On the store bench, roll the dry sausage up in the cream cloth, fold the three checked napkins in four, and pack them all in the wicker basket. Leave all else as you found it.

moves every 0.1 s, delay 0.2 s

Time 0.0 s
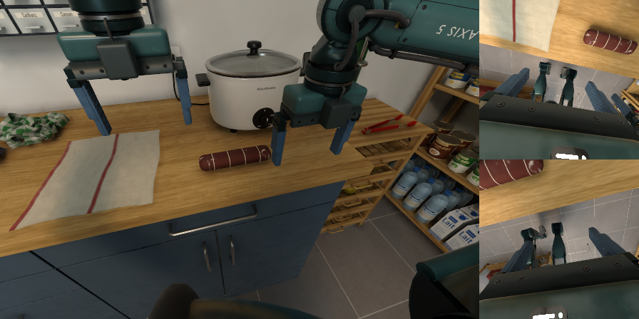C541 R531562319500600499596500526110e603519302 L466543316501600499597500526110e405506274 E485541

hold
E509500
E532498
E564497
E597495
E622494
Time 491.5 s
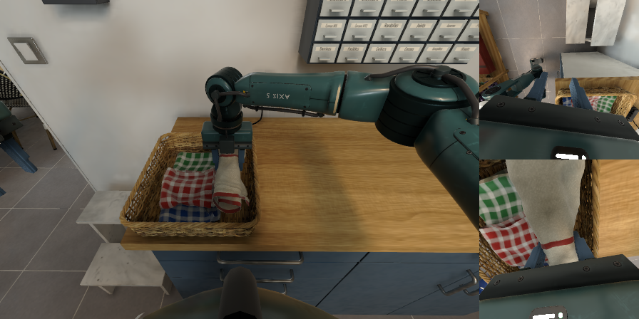C542 R494597343500600500600500500049e560533308 L402567308500600500526500597044e366536245 E500542

R501512500
R500511500
R500510500
R501510500
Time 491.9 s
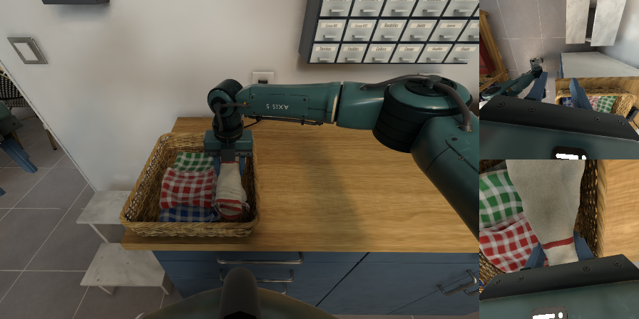C542 R494603343500600500600500500049e560536309 L402567308500600500526500597044e366536245 E500542

R501509500
R501507500
R500506500
R500506500
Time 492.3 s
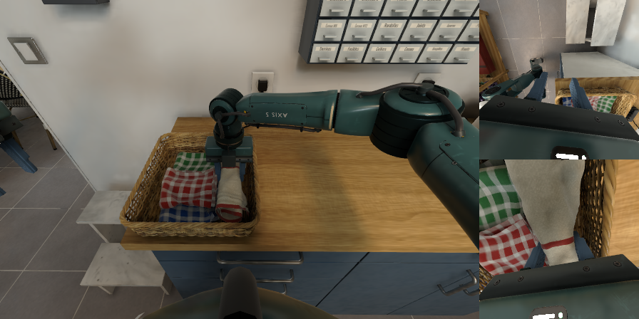C542 R494607343500600500600500500049e560538309 L402567308500600500526500597044e366536245 E500542

R500505500
R500504500
R500502500
hold
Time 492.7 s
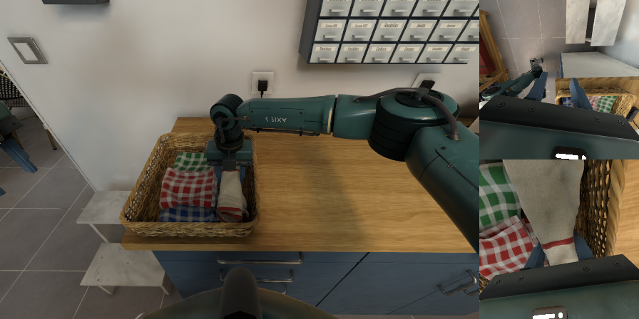C542 R494610343500600500600500500049e559540309 L402567308500600500526500597044e366536245 E500542

R500500500
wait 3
R501500500
R501501500
hold
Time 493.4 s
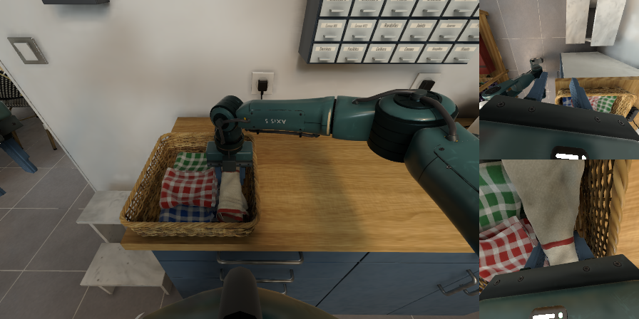C542 R494610343500600500600500500049e559540309 L402567308500600500526500597044e366536245 E500542

R500501500
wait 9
R501502500500500500513
hold
hold
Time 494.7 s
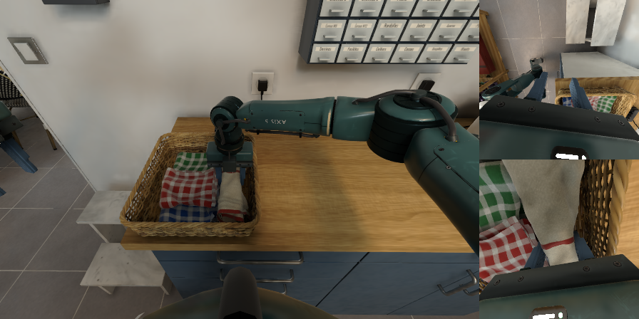C542 R494610343500600500600500500049e559540309 L402567308500600500526500597044e366536245 E500542

hold
hold
hold
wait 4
R500495500
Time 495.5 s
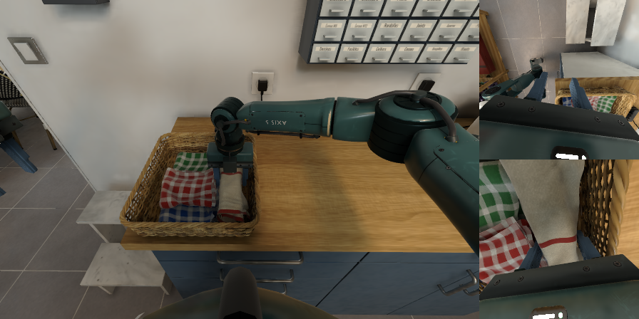C542 R495611343500600500600500500062e560541309 L402567308500600500526500597044e366536245 E500542

R500490500
R500488500
R500489500
R499489500
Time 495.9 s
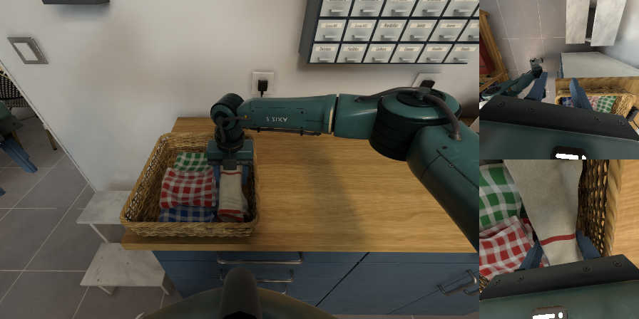C542 R495608343500600500600500500062e560539309 L402567308500600500526500597044e366536245 E500542

R500489500
R500489499
R500488500
R500487500
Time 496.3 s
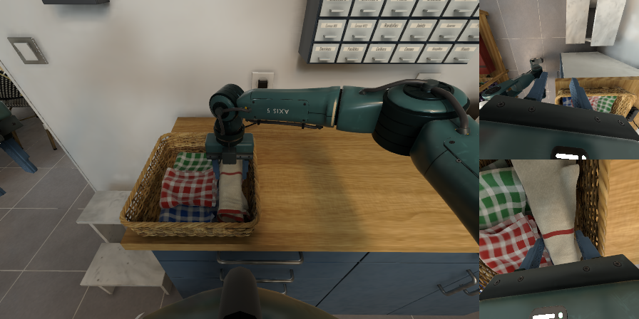C542 R495603343500600500600500500062e560536309 L402567308500600500526500597044e366536245 E500542

R500486500500500501503
R501485500
R502483500
R501481499
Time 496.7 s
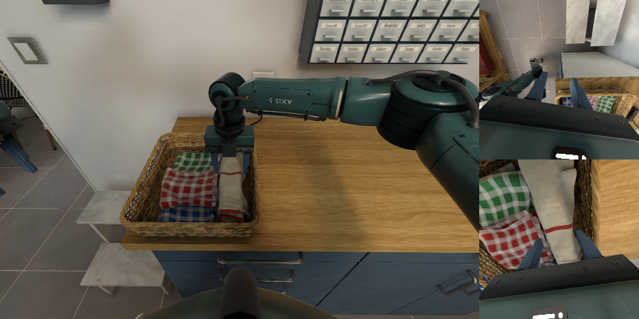C542 R495597343499600500600501500065e561534309 L402567308500600500526500597044e366536245 E500542

R502479499500500500505
R504480499
R507480498
R512481496
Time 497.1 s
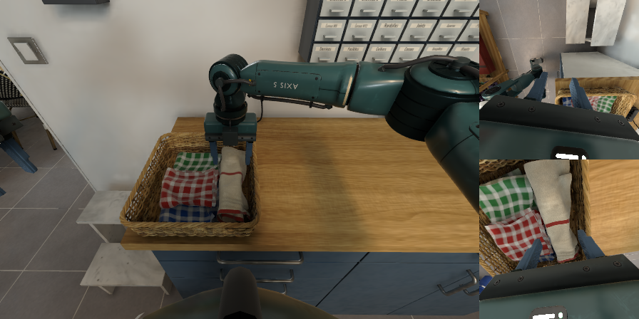C542 R496589342499600500600501500070e562530308 L402567308500600500526500597044e366536245 E500542

R516482495500500500505
R520483494e519487495
R523483494
R524483493
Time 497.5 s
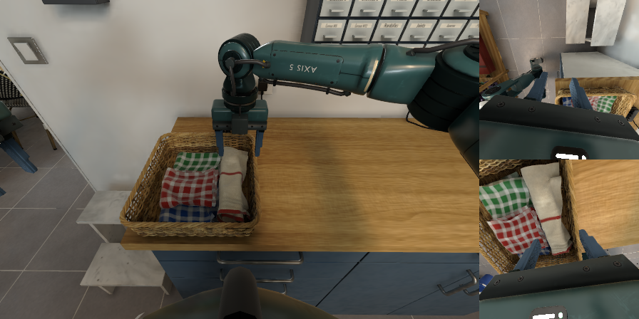C542 R501581341499600500600501500075e567526307 L402567308500600500526500597044e366536245 E500542

R524483493500500499505
R524484493
R525486492
R529488491
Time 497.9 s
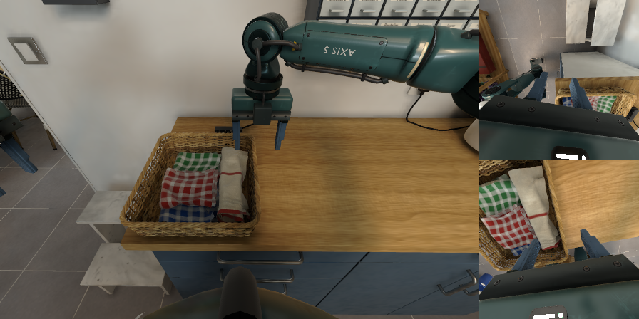C542 R512573338500600501600500500080e577521304 L402567308500600500526500597044e366536245 E500542

R531491491499500500505
R532493491
R534494491500500500500
R535494490
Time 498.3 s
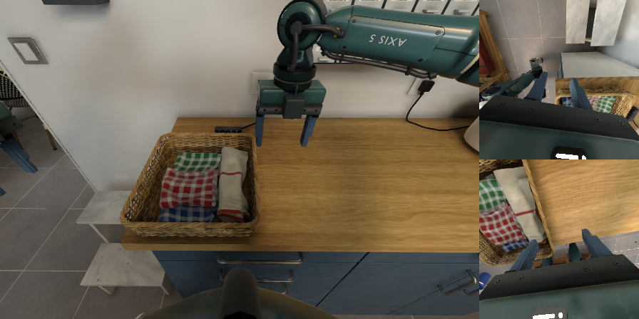C542 R524569334500600500600500500085e589519299 L402567308500600500526500597044e366536245 E500542

R534494490500500500505e527498481
R534495490
R531495491
R519497495
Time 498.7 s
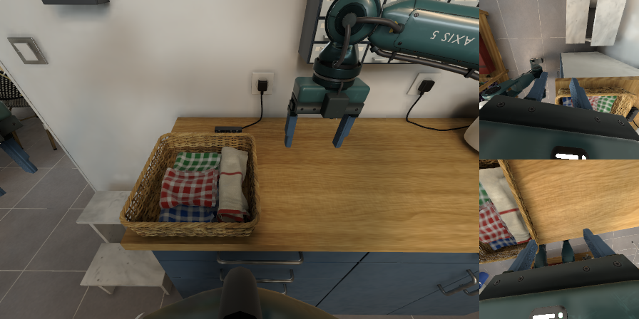C542 R541566329499600500600501500090e605520289 L402567308500600500526500597044e366536245 E500542

R506499499
R500500500
hold
hold
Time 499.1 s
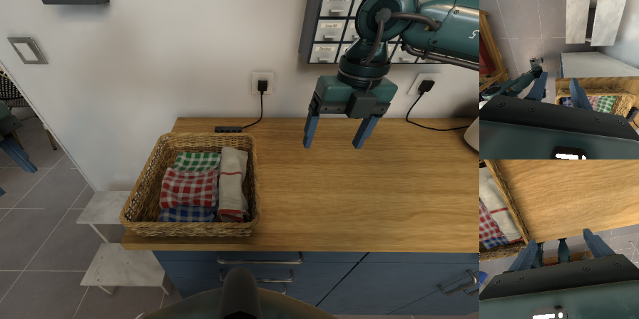C542 R546565327499600500600501500090e608520286 L402567308500600500526500597044e366536245 E500542

hold
hold
hold
hold
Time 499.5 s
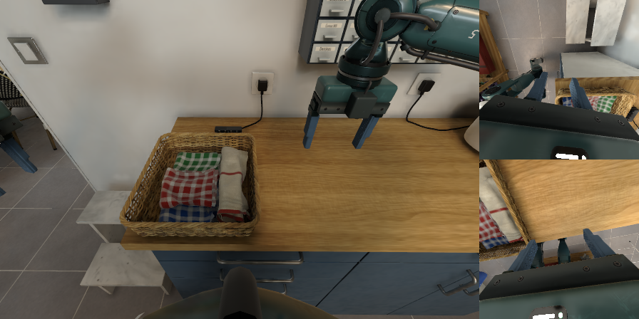C542 R546565327500600500600500500090e608520286 L402567308500600500526500597044e366536245 E500542

hold
hold
hold
hold
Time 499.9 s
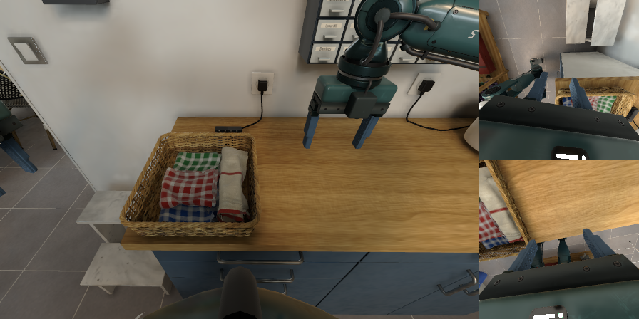C542 R546565327500600500600500500090e608520286 L402567308500600500526500597044e366536245 E500542

done
